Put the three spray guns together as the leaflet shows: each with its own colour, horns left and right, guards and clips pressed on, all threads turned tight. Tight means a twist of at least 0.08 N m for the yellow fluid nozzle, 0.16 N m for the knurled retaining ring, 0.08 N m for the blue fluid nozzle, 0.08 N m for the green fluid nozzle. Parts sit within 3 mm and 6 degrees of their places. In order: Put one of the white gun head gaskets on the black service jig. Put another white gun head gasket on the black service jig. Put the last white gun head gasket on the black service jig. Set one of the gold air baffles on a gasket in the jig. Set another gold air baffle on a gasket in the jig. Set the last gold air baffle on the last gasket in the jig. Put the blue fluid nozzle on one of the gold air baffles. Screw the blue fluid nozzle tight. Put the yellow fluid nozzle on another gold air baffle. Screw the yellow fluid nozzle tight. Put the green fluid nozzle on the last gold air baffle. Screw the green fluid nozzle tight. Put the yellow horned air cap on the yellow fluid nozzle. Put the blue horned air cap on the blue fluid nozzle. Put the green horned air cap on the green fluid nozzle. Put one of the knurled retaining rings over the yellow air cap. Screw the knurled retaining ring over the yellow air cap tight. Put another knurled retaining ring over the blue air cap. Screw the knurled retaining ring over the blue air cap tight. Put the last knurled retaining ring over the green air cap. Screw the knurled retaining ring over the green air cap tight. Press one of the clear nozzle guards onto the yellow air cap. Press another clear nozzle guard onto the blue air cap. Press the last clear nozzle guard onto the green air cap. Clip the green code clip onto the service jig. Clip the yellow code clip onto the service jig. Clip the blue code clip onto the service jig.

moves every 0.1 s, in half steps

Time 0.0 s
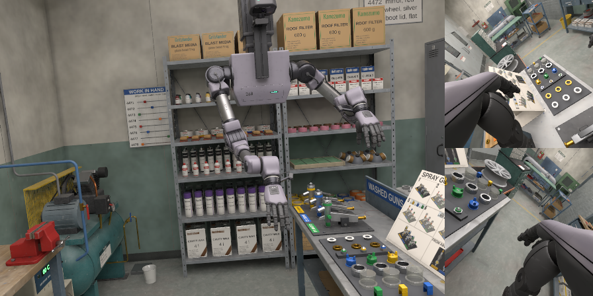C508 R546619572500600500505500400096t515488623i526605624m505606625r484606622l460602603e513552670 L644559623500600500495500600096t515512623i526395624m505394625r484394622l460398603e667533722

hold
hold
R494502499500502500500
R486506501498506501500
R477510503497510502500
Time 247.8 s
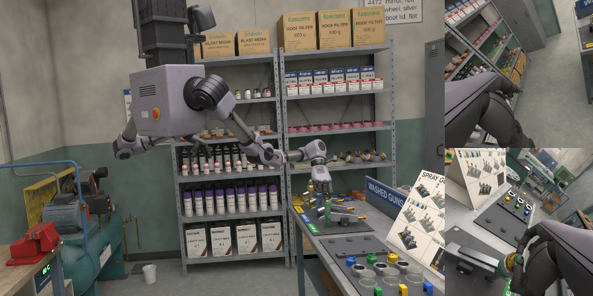C508 R602615627499600502495502400008t515530608i522561609m505545562r488543555l472540551e534559611 L464579740500600500424500435096t515512623i526395624m505394625r484394622l460398603e370553698

R502498503500488500500
R501498502500456500500t500499500i500501500
R502500499500420500500t500499500i500501500
R499502496500402500500t500497500i500502500
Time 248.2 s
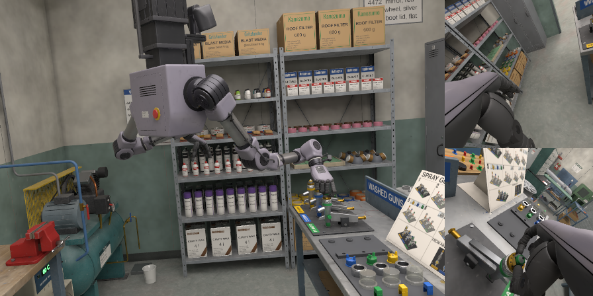C508 R603614627499600502528503404010t515529608i522563610m505545562r488543555l472540551e527565607 L464579740500600500424500435096t515512623i526395624m505394625r484394622l460398603e371554698

R502500496500400500500t500498500i500502500
R503500498500400500500i500502499
R502500499502400499500m500499503r500499503l500499502
R502500499502398499500i500501500m500499506r500499505l500498505
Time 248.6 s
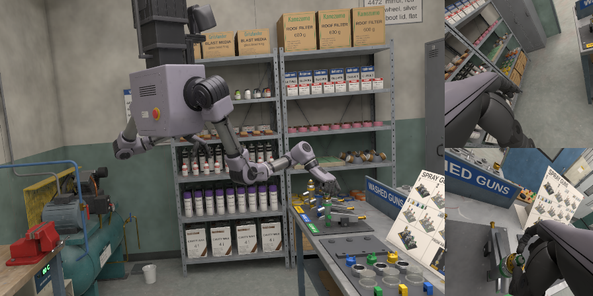C508 R603614626497600501587503450013t515527608i523566609m505545563r488543556l472540551e514575595 L464579740500600500424500435096t515512623i526395624m505394625r484394622l460398603e370553698

R504500499502400499500r500499505l501498506
R506500501502400499500t501500501m500500506r500499506l500499505
R504500502502398499500m500500506r500499505l500500504
R503502500500400500500r500499504l500500502
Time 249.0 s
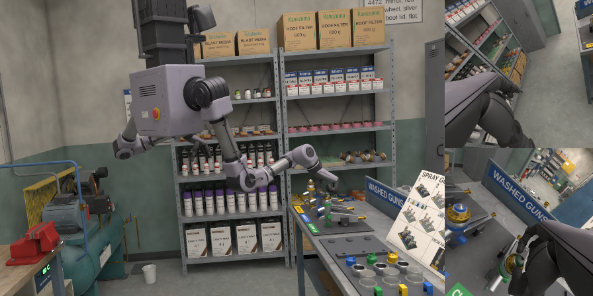C508 R604614626498600499597502524013t516527608i523566609m505544571r489541563l473538558e513579579 L464579740500600500424500435096t515512623i526395624m505394625r484394622l460398603e370553698

R503500500501400502500r500499502
R502500503501400502500
R502500503501400502500m500500501
R501500504502398503500
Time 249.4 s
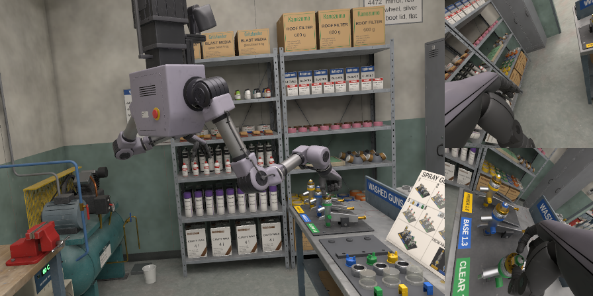C508 R604615627500600496555503584013t516527609i523566609m505544574r489540565l473538559e524575566 L464579740500600500424500435096t515512623i526395624m505394625r484394622l460398603e370553698

R501498502502398503500r500500501
R501498502502400503500
R500498503500398503500
R500498503500398503500
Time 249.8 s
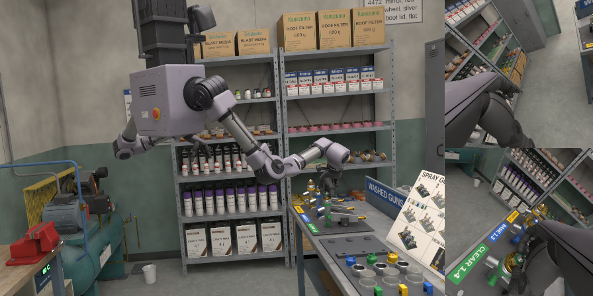C508 R604615627502600497481503598013t516527609i523566609m505544574r489540566l473538559e539567570 L464579740500600500424500435096t515512623i526395624m505394625r484394622l460398603e370554698

R497498502501400504500
R497498502500398503500
R497498502500406503500
R494496502500442503500
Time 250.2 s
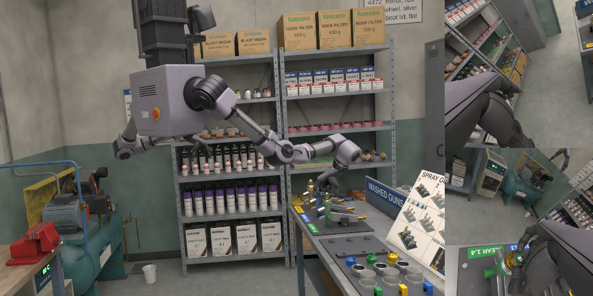C508 R604615628503600500420503559013t516527609i523566609m505544574r489540566l473538559e551555588 L464579740500600500424500435096t515512623i526395624m505394625r484394622l460398603e371554698

hold
R498500497497496502500
hold
hold
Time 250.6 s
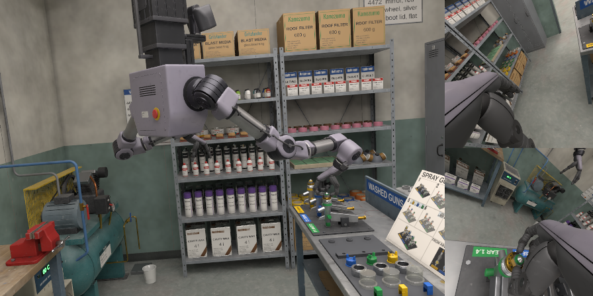C508 R604614628502600499414502552013t516527609i523566609m505544574r489540566l473538559e552552592 L464579740500600500424500435096t515512623i526395624m505394625r484394622l460398603e370554698

hold
hold
R500502500
R499502498
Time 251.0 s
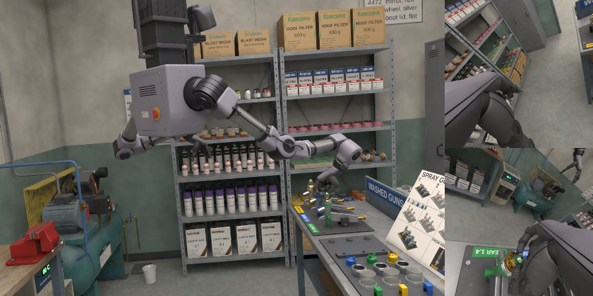C508 R604614628502600499414502552013t516527609i523566609m505544574r489540566l473538559e552552592 L464579740500600500424500435096t515512623i526395624m505394625r484394622l460398603e370554698

hold
hold
hold
R502502499500502500500t500503500i500497500
R503502500500504500500t500505500i500495500
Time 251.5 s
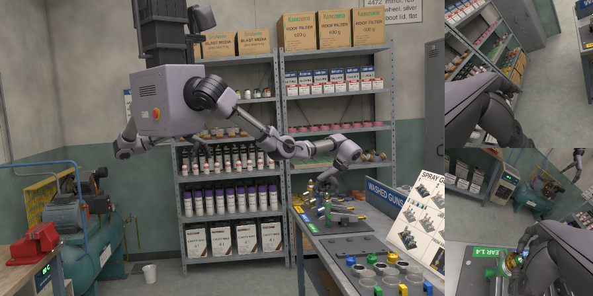C508 R604615628502600499415502552012t516527609i523566610m505544574r489540566l473538559e552552591 L464579740500600500424500435096t515512623i526395624m505394625r484394622l460398603e370553698

R501500502500504500500
R500500500500504500500i500495500
R500500500t500500499i500498499
R500500500500510500500t501504497i500494497m500500497r500500497l500500498
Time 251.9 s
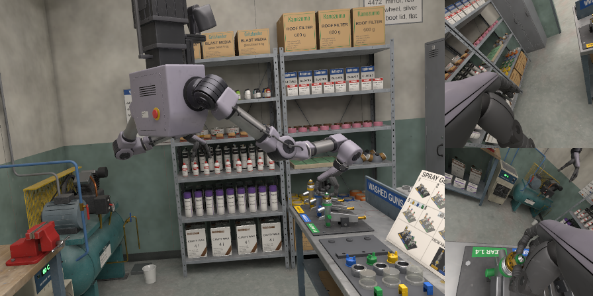C508 R604615628502600499416502554008t516530609i522562610m505544574r489540566l473538559e552553591 L464579740500600500424500435096t515512623i526395624m505394625r484394622l460398603e370553698

R503500500499544498500t501509495i499491494
R504500499499580498500t501510495i499490494m500500497r500500497l500500497
R503500498502598499500t501511496i499489495m500500497r500500497
R503498498503602500500m500500497r500500497l500500498
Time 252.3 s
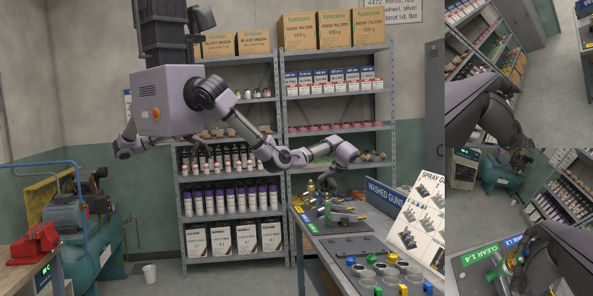C508 R604615627502600497453503588006t515531607i522561609m505544570r489540563l473538556e545563577 L464579740500600500424500435096t515512623i526395624m505394625r484394622l460398603e370553698

R503498498503602500500m500500497r500500497l500500498
R503500498502600499500m500500497r500500497l500500498
R502500499502600499500m500500497l500501498
R502500499500600500500m500500497r500501497l500501498
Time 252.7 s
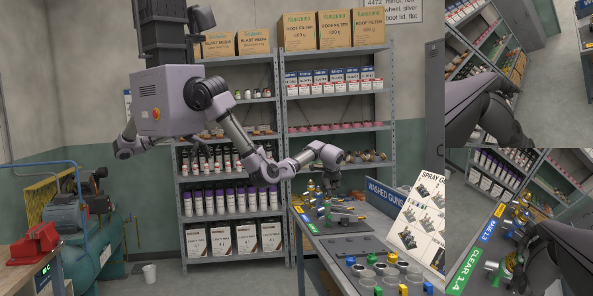C508 R604615627499600497527503596006t515531608i522560609m505544566r489540559l473538554e531572565 L464579740500600500424500435096t515512623i526395624m505394625r484394622l460398603e370553698

R500500497500602500500
R500500497499600498500m500501498l500501498
R500500497499600498500m500501498r500501499
R499500498499600498500
